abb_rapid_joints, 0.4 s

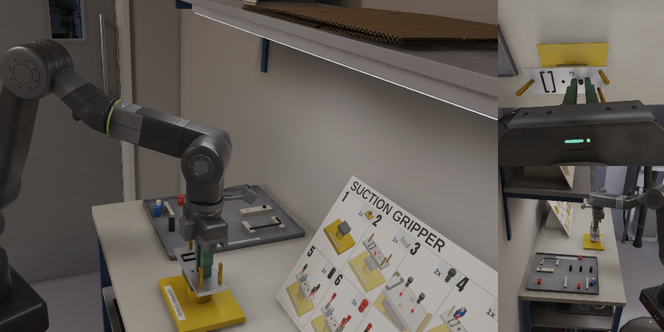R joints 56 36 64 0 79 143, 322 -502 98, 0 -1 -100, -32 -95 1, 14. Torso joints 333. Base. Camera -212 -1095 644, 68 63 -38, 69 -72 6
MoveAbsJ [55.7,36.5,64.4,-0.3,78.8,142.9], vmax, fine, tool0;
g_MoveTo 13.6;
Set_torso [333.5];
Set_base [0.0,0.0,0.0];

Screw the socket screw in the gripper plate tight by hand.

MoveAbsJ [55.7,36.5,64.4,0.0,78.8,91.0], vmax, fine, tool0;
Set_base [-0.1,-0.2,0.0];
